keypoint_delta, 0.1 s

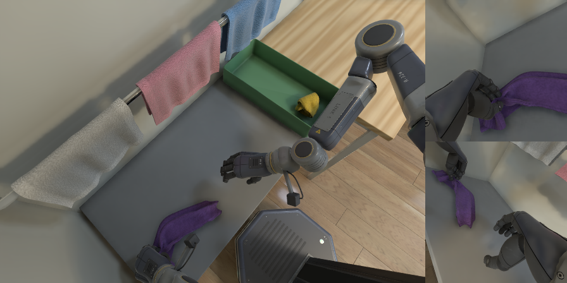R 60 697 172, -22 98 -5, -97 -21 10, 58, tips 15 10 124, 21 83 125, 4 83 125, -13 83 122, -27 86 109. L -173 746 -36, 0 100 7, 93 3 -36, 6, tips 15 -38 124, 21 -59 125, 4 -59 125, -13 -58 121, -27 -60 109. Camera 775, -2 92 40, 100 3 0

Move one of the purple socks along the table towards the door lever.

R505502504500501503491496492t500500500i500500500m500501500r500500500l500499500 L500500500512500495488499505t500507501i500497500m500497500r500496500l500496500
